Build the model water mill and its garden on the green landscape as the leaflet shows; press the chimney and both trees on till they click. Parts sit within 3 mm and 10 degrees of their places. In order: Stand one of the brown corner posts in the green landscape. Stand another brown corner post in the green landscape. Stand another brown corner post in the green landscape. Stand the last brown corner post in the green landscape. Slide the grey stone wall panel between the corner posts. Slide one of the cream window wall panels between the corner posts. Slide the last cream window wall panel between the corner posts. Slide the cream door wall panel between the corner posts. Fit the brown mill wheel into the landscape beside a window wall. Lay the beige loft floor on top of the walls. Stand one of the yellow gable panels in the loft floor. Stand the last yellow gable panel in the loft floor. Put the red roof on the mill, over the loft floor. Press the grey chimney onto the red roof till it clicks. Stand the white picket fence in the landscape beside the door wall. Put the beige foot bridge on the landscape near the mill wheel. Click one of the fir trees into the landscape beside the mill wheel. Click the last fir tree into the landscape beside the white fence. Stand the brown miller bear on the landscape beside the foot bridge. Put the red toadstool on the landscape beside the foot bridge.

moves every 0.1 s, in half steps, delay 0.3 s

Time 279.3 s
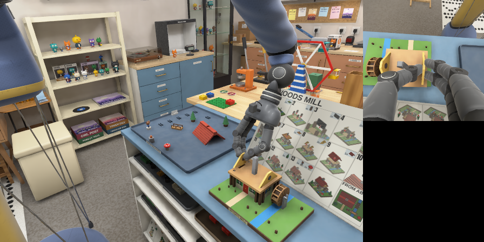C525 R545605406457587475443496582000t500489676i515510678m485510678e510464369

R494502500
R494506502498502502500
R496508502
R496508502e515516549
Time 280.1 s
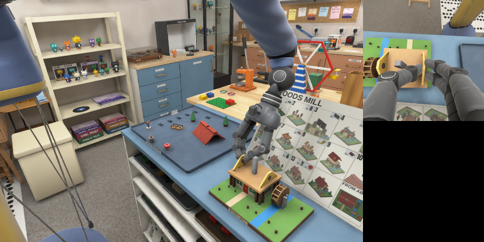C525 R545607406456586475444496583000t500489676i515510678m485510678e511465371

hold
R496496500
hold
hold
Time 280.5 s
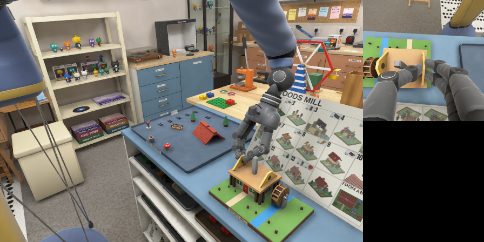C525 R545607406456586475444496583000t500489676i515510678m485510678e511465371

R494490498
R496484498
hold
hold
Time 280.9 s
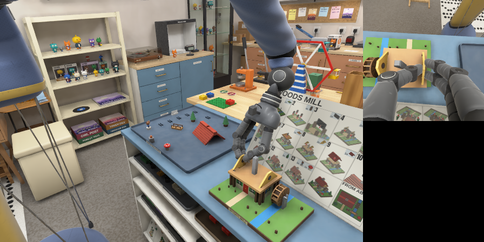C525 R545607406456586475444496583000t500489676i515510678m485510678e511465371

hold
hold
hold
R494500498500500502500
R492502497
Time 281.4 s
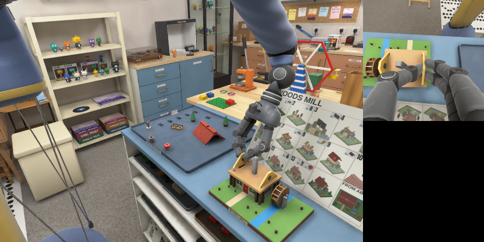C525 R545605406456586475444496583000t500489676i515510678m485510678e511464371

R494506500
R496508500
R496510500
R494510500
R494508500
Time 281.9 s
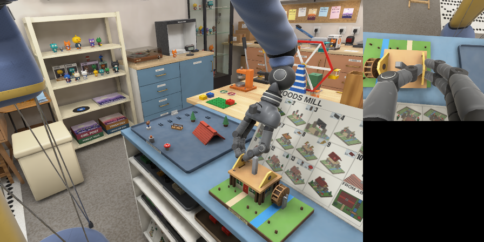C525 R545606406455586475444495583000t500489676i515510678m485510678e511465371

R496508498
hold
R496498500
hold
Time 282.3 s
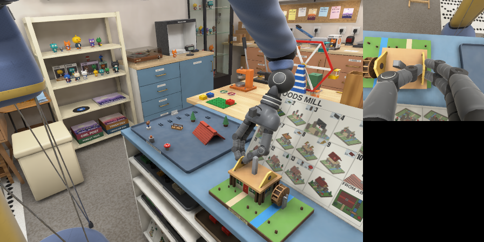C525 R545609406455586475444495583000t500489676i515510678m485510678e511466372

hold
hold
hold
hold
